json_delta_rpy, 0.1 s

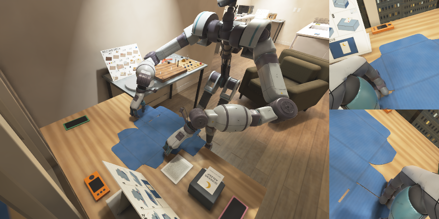R 716 -202 30, -27 -8 -96, 96 3 -27, 31, tips 22 33 153, 31 85 155, 6 83 154. L 778 157 29, -12 -31 -94, -99 -4 14, 31, tips 21 -33 153, 30 -83 155, 6 -84 155. Base. Camera 1232 519 751, -58 -54 -62, -70 71 4

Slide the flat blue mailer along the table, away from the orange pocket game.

{"right": {"position": {"x": -3.4, "y": -0.5, "z": 0.1}}, "left": {"position": {"x": -2.4, "y": -0.3, "z": 0.1}, "rotation": {"roll": -0.1, "pitch": -0.3, "yaw": -0.4}}}
